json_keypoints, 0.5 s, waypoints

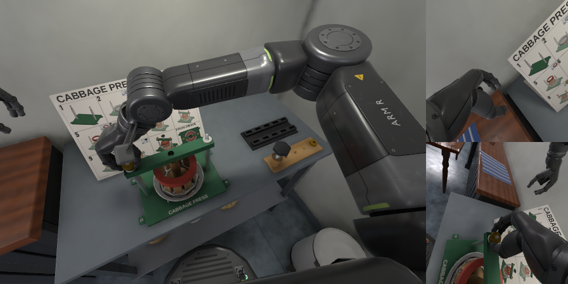R 349 159 199, 0 -1 -100, 18 98 -1, 20, tips 13 30 124, 25 65 125, 6 65 125, -10 41 57, -21 40 52. L 490 449 257, 0 -1 -100, -100 -7 0, 45, tips 16 -17 125, 24 -77 126, 7 -77 126, -10 -40 66, -22 -39 59. Base. Head -9 49. Camera 89 -9 576, 61 -11 -78, -16 -99 1
{"right": {"points": [348.8, 160.1, 319.1, 345.0, 139.4, 199.3, 352.4, 179.1, 199.0], "thumb": [13.5, 29.8, 123.9], "index": [24.7, 65.1, 125.3], "middle": [6.3, 65.4, 124.7], "ring": [-9.6, 40.8, 57.5], "little": [-21.4, 40.5, 52.1]}, "left": {"points": [489.5, 449.6, 376.9, 457.2, 446.7, 256.9, 521.9, 451.1, 257.0], "thumb": [15.5, -16.8, 124.8], "index": [23.9, -76.8, 125.8], "middle": [6.5, -76.6, 125.7], "ring": [-9.8, -39.9, 66.0], "little": [-21.5, -38.8, 59.5]}, "base": [0.0, 0.0, 0.000], "head": [-0.159, 0.855]}

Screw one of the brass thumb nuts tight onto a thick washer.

{"right": {"points": [349.0, 159.8, 319.2, 342.4, 149.0, 199.2, 354.7, 170.3, 199.1], "thumb": [20.3, 58.8, 111.7], "index": [21.3, 49.0, 119.6], "middle": [5.4, 51.6, 119.0], "ring": [-10.2, 43.5, 55.6], "little": [-21.6, 42.0, 50.6]}, "left": {"points": [489.3, 449.7, 377.0, 457.0, 446.9, 257.0, 521.7, 451.4, 257.0], "thumb": [15.6, -16.9, 124.8], "index": [23.9, -76.3, 125.8], "middle": [6.5, -76.3, 125.6], "ring": [-9.8, -39.9, 65.9], "little": [-21.3, -38.7, 59.5]}}
